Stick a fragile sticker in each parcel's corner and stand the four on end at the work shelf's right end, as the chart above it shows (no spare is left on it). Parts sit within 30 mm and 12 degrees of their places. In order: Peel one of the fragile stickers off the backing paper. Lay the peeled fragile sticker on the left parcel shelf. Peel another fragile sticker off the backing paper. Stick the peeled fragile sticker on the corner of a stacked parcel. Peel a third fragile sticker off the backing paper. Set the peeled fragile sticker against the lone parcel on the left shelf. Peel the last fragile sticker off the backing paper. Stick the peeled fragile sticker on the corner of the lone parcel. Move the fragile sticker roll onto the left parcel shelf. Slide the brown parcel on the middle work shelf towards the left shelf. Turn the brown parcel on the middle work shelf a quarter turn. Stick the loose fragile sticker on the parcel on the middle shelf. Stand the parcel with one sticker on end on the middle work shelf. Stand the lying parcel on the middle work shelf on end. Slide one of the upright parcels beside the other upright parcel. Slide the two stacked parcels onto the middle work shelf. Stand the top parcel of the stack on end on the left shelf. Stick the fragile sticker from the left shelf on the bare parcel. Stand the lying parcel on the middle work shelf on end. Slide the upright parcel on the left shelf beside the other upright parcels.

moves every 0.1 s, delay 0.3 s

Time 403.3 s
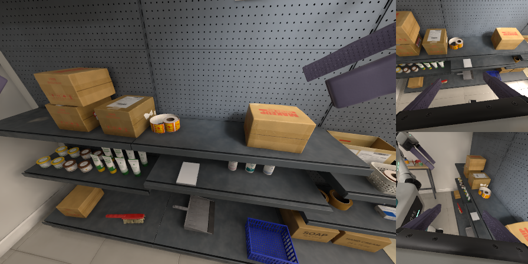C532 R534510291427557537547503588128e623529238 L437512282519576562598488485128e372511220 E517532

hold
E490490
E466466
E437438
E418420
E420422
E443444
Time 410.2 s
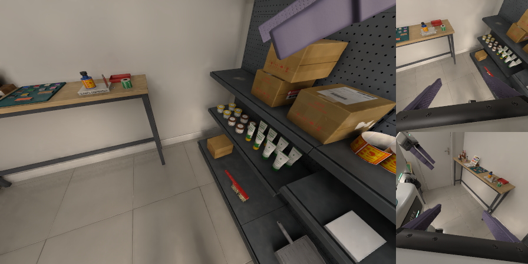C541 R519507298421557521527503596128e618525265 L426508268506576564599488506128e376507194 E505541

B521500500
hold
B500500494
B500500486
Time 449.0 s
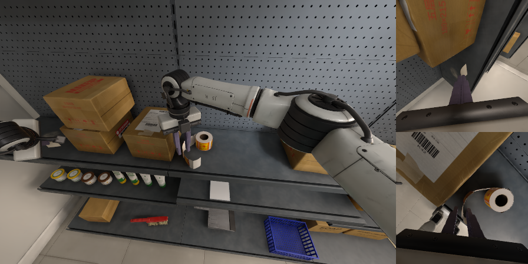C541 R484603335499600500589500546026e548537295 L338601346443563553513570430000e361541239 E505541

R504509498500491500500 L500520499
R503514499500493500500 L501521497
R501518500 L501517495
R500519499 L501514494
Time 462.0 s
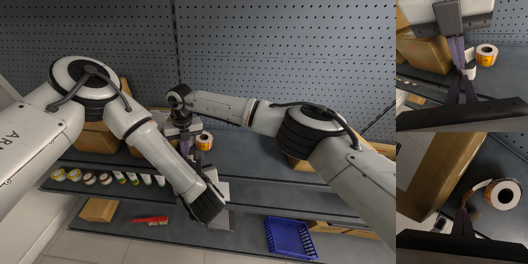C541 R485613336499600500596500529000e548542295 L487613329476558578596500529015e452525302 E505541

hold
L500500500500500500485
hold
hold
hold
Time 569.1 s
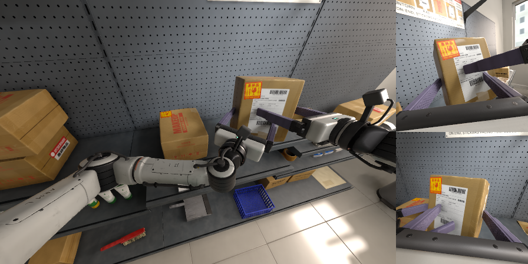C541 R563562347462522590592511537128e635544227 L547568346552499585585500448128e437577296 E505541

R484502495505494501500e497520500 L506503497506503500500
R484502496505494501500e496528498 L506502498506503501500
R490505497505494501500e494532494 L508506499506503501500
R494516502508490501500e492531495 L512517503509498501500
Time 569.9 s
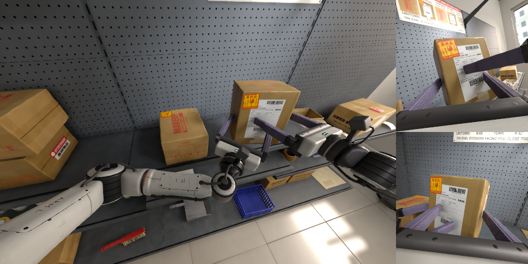C541 R564571349455509589589503545128e632563224 L548578348546484587589507454128e440583292 E505541

R495514509501486501500e498488527 L513516508501493501500
R495520511500486501500e495492531 L513522510501493501500
R493521508501488501500e493498528 L511523510501495502500
R490517502501492501500e494502519 L507518505500498502500
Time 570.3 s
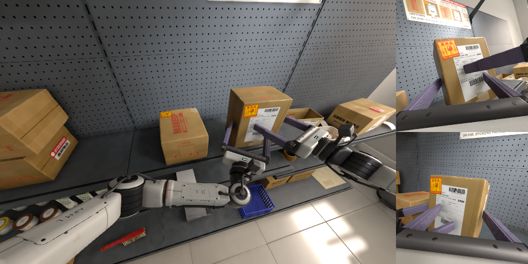C541 R566580356442505581581502558128e632561231 L550587353532480593595509469128e453589286 E505541

R492510497e497500509 L503510500
R498503497e499495506 L497502497
R504498497e500493505 L493500494
R510497493e503491498 L492499488
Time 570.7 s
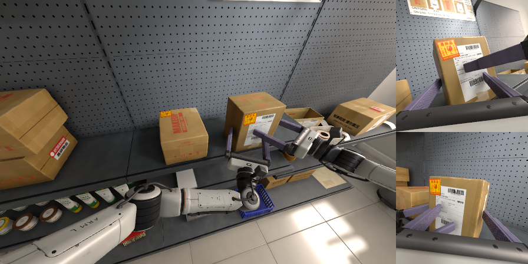C541 R567589360434506575575502566128e630559241 L551596356523480595597509479128e464590280 E505541

R513497481500499500500e508486485 L497497478
R513495467e511484473 L504495467
R512494461 L508494461
R510495463 L509495462
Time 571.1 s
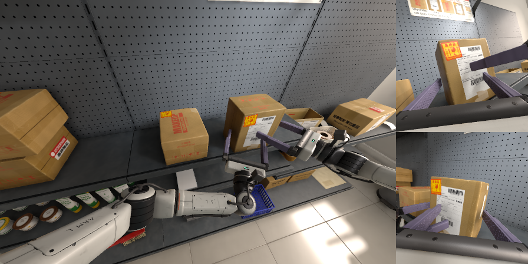C541 R570590357432505573573502568128e630556242 L549596351525481595597510476128e460592281 E505541

R507496473 L506496473
R503498487 L503498487
hold
hold
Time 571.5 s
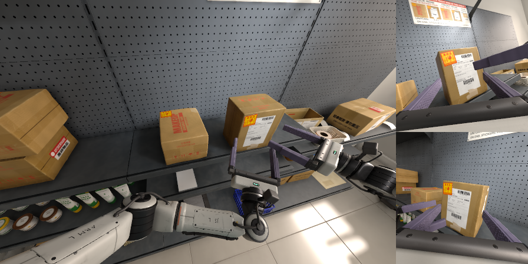C541 R575587342432505573573502568128e634549229 L552594336526481595597511476128e461595277 E505541

hold
hold
hold
Re499506497
hold
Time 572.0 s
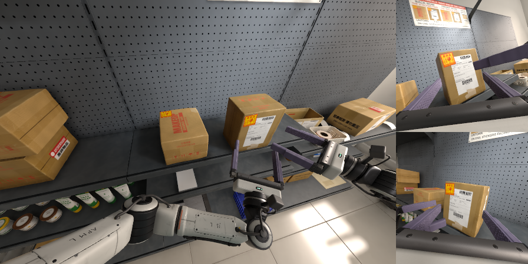C541 R576587340431505572573502569128e635548226 L553594334525480595597511476128e462596276 E505541

Re500505496
hold
Re499508496
hold
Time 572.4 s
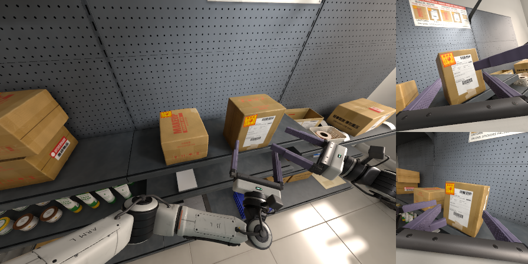C541 R576587340431505572573502569128e635550225 L553594334525480595597511476128e462596276 E505541

Re499507496
R500497501 L500500500
R495488500498503504500 L495490499497502499500
R489471501495506509500 L489477498493505499500
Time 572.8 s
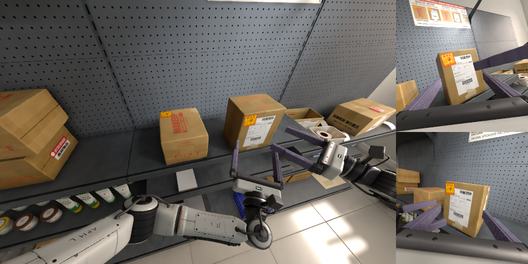C541 R576587340431505572573502569128e635552224 L553594334525480595597511476128e462596276 E505541

R484463501493508511500 L485467497490506498500e473493517
R482460502492509512500 L483464496489506498500
R485469500493507509500 L487472497491505499500
R488479498495505505500 L491482498493503499500
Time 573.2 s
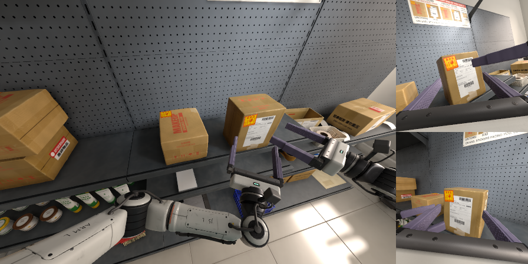C541 R572579340435503576576512564128e635551222 L550587333530487595595508471128e457596278 E505541

R491484498496503503500 L493486498495502499500
R492486498496503503500e500500497 L493487498496502499500e497498502
R492484499496503503500e500503497 L493488498496502499500e494496505
R488487496494501502500e499507498 L493488498495502499500e494495505
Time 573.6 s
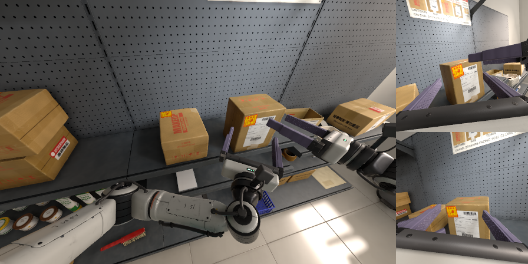C541 R566567340443503582580527554128e636546219 L545576332536499593593501464128e448593283 E505541

R486487494494500500500e498512497 L491487498493502499500
R487489492493500497500e499509499 L490487498492502499500
R488488492492500496500 L490487497493502500500
R485487491491500495500 L489487496491503500500
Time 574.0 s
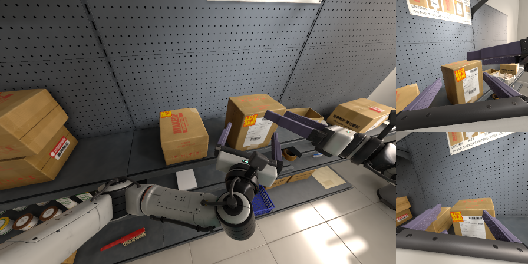C541 R561561339445509583580534549128e636547218 L541571331539506592592497461128e446591285 E505541

R481487487488498493500 L484485495488503499500
R478488484486497491500 L481484494486504499500
R477488482486497490500 L481485493485504500500
R479489484485497491500 L482486492485503500500
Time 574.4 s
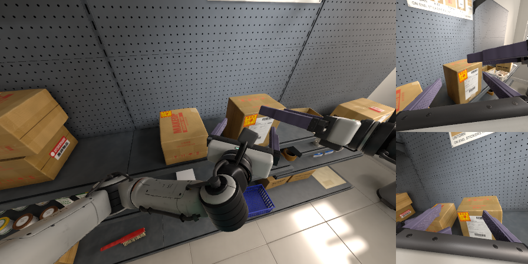C541 R555555335446524581583534545128e635551219 L536565329543518588590491458128e444589287 E505541

R482490487484498492500 L482485492485503500500
R485491491483498493500 L481485493485503500500
R489493497483499495500 L482487494484503500500
R493495503482501497500 L484488496484503501500e506482511
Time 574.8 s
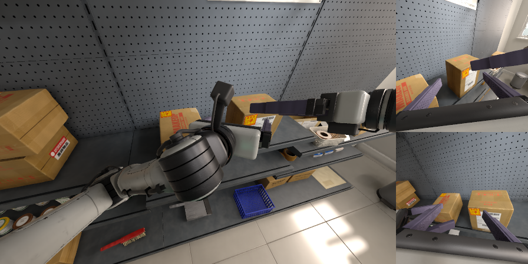C541 R546550328448548571585533541128e631558237 L528558326548537580588480456128e444586290 E505541

R497497508482502499500 L485490499484503501500e498476514
R500499512483503500500 L487491503485502501500e494476514
R501501514483504500500 L489494507485502501500e494477511
R502500514482504501500 L491495511484501501500e491478511
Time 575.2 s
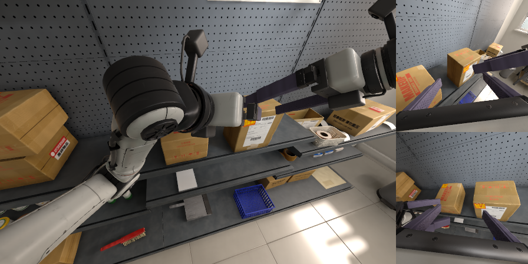C541 R541547327451568555587537532128e622553259 L520552324552554566585470457128e447579294 E505541

R502500514482504501500 L493497514484501501500e489477510
R501500514483504501500 L494498516484501501500e488477509
R501499513483504501500e484480516 L495498518485500501500e490479507
R501499511486503501500e488479511 L496499515488500501500e493483505
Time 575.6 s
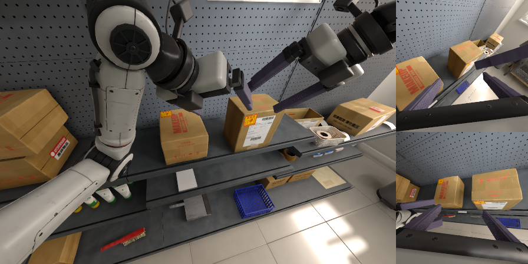C541 R542547333453580536588545516128e614547271 L515549327552569550585462463128e444569299 E505541

R501499506493502500500 L498499508494500500500e495490503
hold
hold
hold
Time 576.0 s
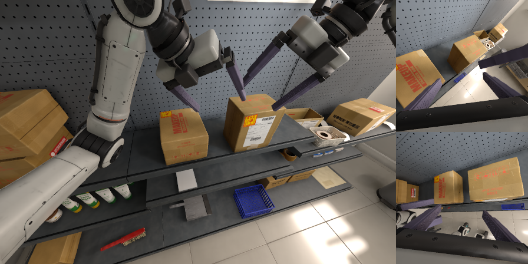C541 R542547338453586519588548501128e607539278 L513549334552579534585456471128e440560302 E505541

L500501500 B500500503
B502500514
B504500530
R498500502 B505500546
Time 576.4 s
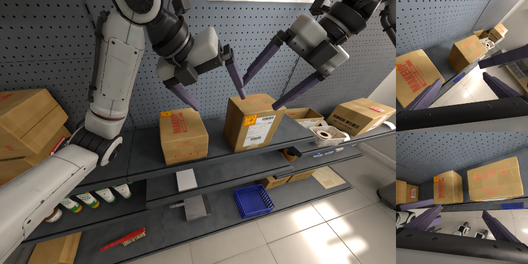C541 R542547338453586519588548501128e606538279 L513548334552578534585456471128e439559303 E505541

L498500501 B506500558
R498500500 L498500500 B507501564
B507501563
B506500557
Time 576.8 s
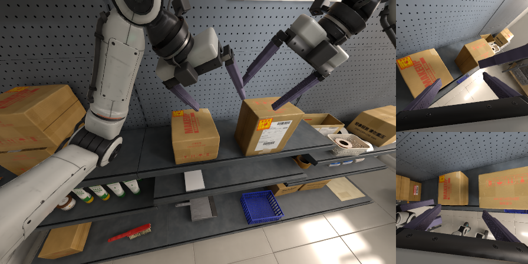C541 R542547338453586519588548501128e607538276 L513549334552578534585456471128e441559304 E505541

B505500546
B503500531
B502500514
R502500499 L502500499
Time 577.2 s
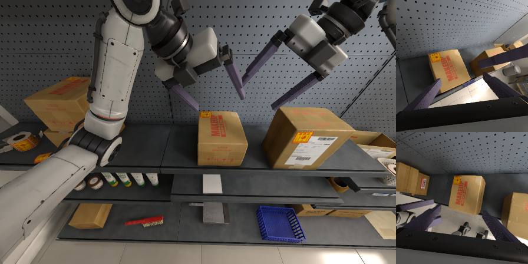C541 R541547338453586519588547501128e607538277 L513549334552578534585456471128e440559303 E505541

R503500499
hold
hold
hold
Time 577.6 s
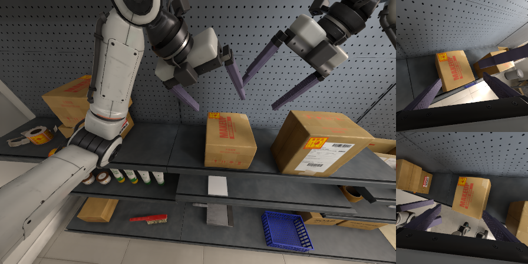C541 R542547338453586519588547501128e606538279 L513549334552578534585456471128e439559303 E505541

hold
R500516507498500500500e502501498 L502515507498500500500e489503499
R499532514496500500500e501505499 L503532513495500501500e478505498
R499541518494500501500 L502541518494500501500e475503498
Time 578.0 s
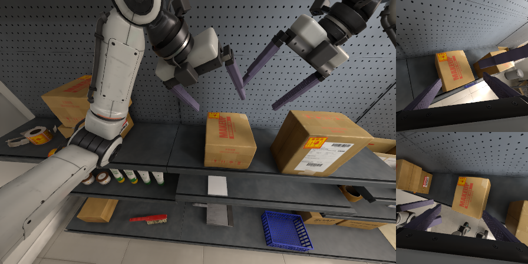C541 R542547338453586519588548501128e606539279 L513549334552578534585456471128e439559303 E505541

R499544519494500501500 L503543519494500500500e479505497
R499545519494500501500 L504544519494500500500
R499545518495500500500 L504544518494500500500
R498544516497501500500 L504543515
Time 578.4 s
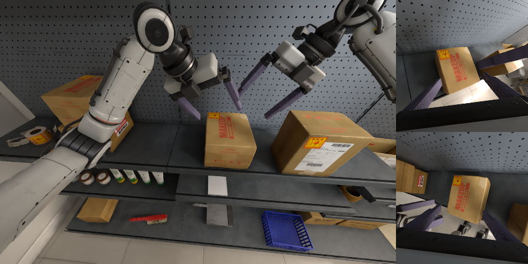C541 R542561344452587513588548497128e606541279 L514562340551581529586456474128e432560302 E505541

R498541513 L505540511499500500500
R497536509500500500500 L505534507
R496530506 L505528504
R493518503 L506517502
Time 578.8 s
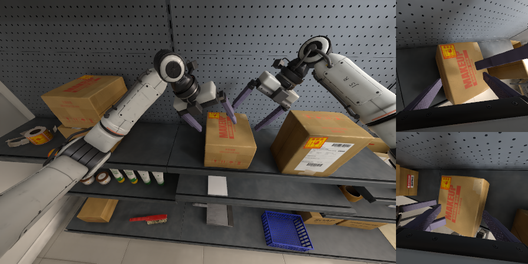C541 R541581351452587507587549494128e601548282 L516582347551583523586454477128e429567300 E505541

R491507501 L509507500500500500500
R489501501 L511501499
R489499501 L511499499
R490490501 L509492499
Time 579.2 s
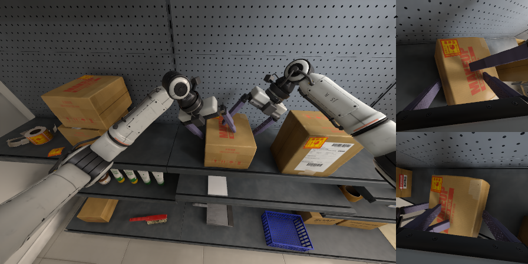C541 R538591354452587507587549494128e599554282 L519592349551583523586454477128e429572297 E505541

R490479501 L509481499
R492468501 L509471499
R493463501 L510467500
R494465503 L511469501
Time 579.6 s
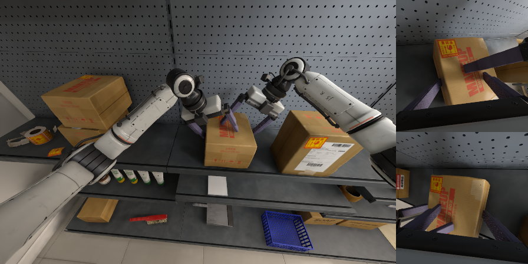C541 R538590354455589507589546493128e598553283 L521590349549584523587455478128e432571298 E505541

R493469503 L511474501
R492479501 L510483499
L508493498
hold
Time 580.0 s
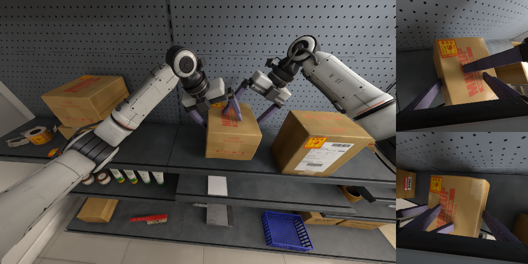C541 R539578355455589507589546494128e596546285 L522578350549584523587456479128e435563301 E505541

hold
R492489496508499503500 L509495494508501497500
R494483492516499502500 L511491491516501496500
R495480488519499502500 L512488489519501496500
R495481488518499503500 L512489489519501497500
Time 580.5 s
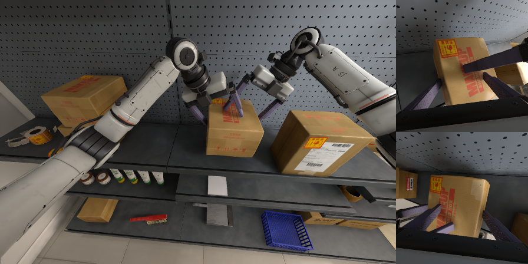C541 R539576356455589507589546494128e595544286 L522575350549584523587456479128e436560302 E505541

R494484490518499503500 L511492491519502497500e494515494
R493487491518499502500 L511494492519502497500
R493491491518498502500 L510497493519502497500
R492495491518498502500 L509501495518502497500
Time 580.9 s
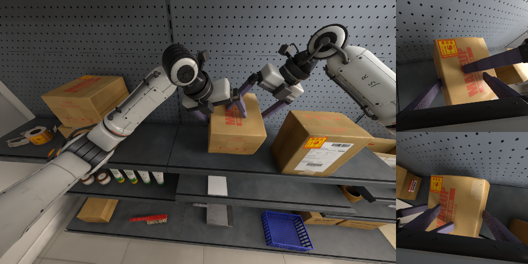C541 R540570353457585529590543506128e607547278 L524571347550575544586461469128e431565301 E505541

R491501493518498502500 L508506496518502497500
R490504493518498502500 L507508497519502497500
R490505492518497502500 L507508498519502497500
R490505492518497502500 L507508497519503497500
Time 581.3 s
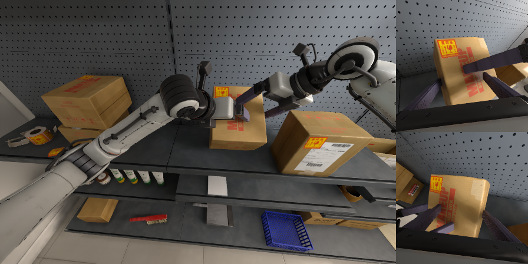C541 R542568350459575552591538517128e617552267 L525571345551559562586469459128e427571298 E505541

R490506491518497502500 L507508497519503497500
R490506491518497501500 L507507497519502497500
R489505491519497501500 L507506496520502497500
R489505490518496501500 L506506496519502498500
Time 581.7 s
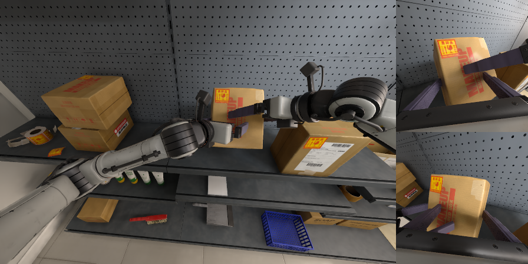C541 R541572348460559571592529527128e623558256 L525576345552539576585480451128e421580291 E505541

R489504490515496501500 L506505496516503498500
R489503491512496502500 L507503496514503498500
R488502492511496502500e494528483 L507503496513503499500
R486501492511495501500e481550479 L507502496512503499500
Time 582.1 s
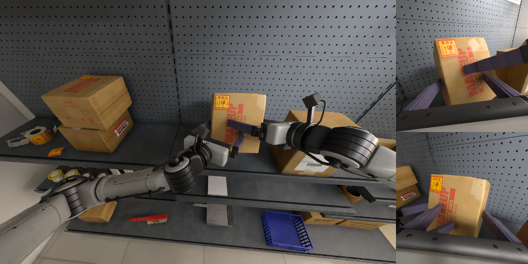C541 R541575346461538584592518534128e626565245 L525580344553515584585492448128e417590283 E505541

R487501492510495501500e471560473 L507502496511503499500
R490501492510496502500e466555470 L509502495510503499500
R491501492510496502500e467545470 L509502495510503500500
R490506483510496501500e466539461 L508506486511503500500
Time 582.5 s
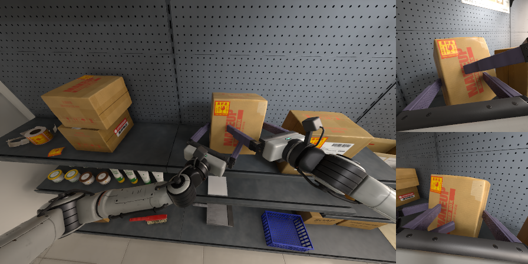C541 R541577344462524589592511537128e623578237 L524583344553499585585500447128e415596276 E505541

R489511472511496501500e465531449 L507512474511503500500
R489514468508497501500e472519449 L507515469508504500500
R490516472e481507459 L507516472504504500500
R490516482e490502475 L507516482
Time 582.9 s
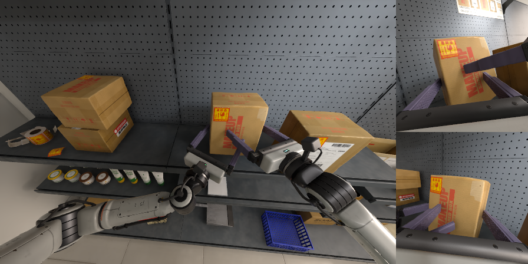C541 R540580341461511592592504538128e607600222 L524586341552487584585507448128e415600270 E505541

R491513492e497500489 L507513492
R497507497e504497496 L503507498
R504501498e512492499 L497502499
R508499499497497501500e514493502 L492500500496503501500
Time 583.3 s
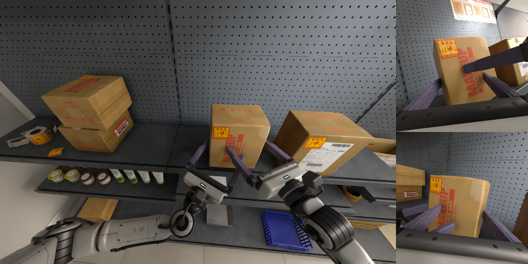C541 R540588330462505592593501538128e595606203 L524594331552480583585509449128e414605263 E505541

R509500499492498501500e508497504 L489498500492501501500
R505499498487499501500e499503510 L492497497487500502500
R502499498483499501500e497505520 L496497495483500502500
R501499498481499501500 L499497494482500501500
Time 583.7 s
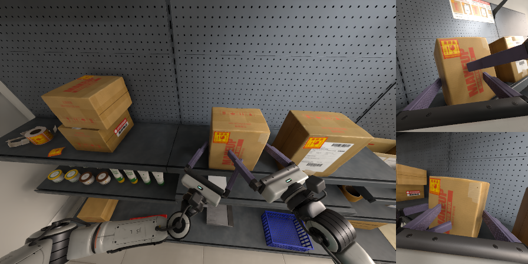C541 R542590329460506591592504540128e596605201 L522597330554482582584509446128e411604262 E505541

R501498498481500501500 L499497494481500501500
R501495498481500502500 L499494494480500502500
R501491497481500502500e518488548 L499488494481500502500
R501487497481500501500e521481553 L499484494481500501500
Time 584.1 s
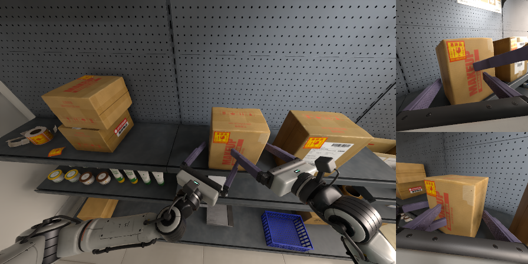C541 R543589329458526587591515540128e597607209 L520595329555503584584498445128e409602264 E505541

R501484497481500501500e516478555 L499481493481500501500
R501483497481500501500e509476555 L499479493480501502500
R501481496481500501500e505474554 L499478493480501502500
R501473498482500501500e506464555 L499470494481500502500
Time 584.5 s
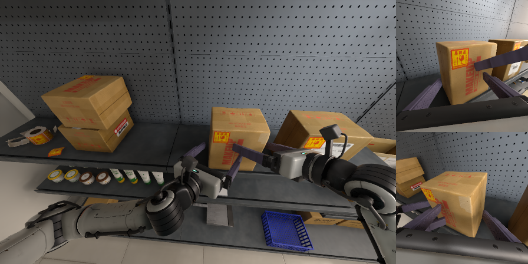C541 R543585327457549576590528533128e603602229 L519590326554528579584484448128e412597273 E505541

R501464499483500501500e513449551 L499460496483500501500
R502455500484500501500e517436544 L499453497484500501500
R502450501485500501500e514431537 L499450498485500502500e528450534
R502447501486500501500e508431530 L499448499486500502500e514436533
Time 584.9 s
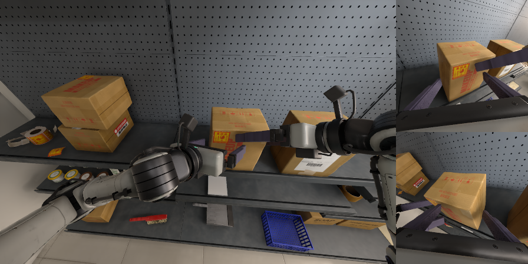C541 R544576326456567559590538524128e607590253 L518579323554550568584472454128e422589285 E505541

R501446501486500502500e503434523 L498448499486500501500e502430526
R501452501488500502500e499442515 L499453498488500501500e497436517
R500460500491499501500e498452509 L499461499490500501500e494448509
R500476500495500501500e498471504 L500477499494501500500e495467503
